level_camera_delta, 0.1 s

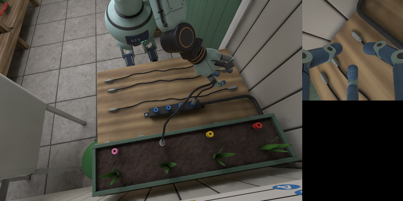R 231 473 298, 73 69 -6, -67 67 -32, 37, tips 0 -26 147, 23 13 147, -23 14 146. Base. Camera 1353, -7 92 40, 100 8 0

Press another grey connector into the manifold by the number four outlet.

R510522499502503499501t500500500i501501500m500500500 B500500500
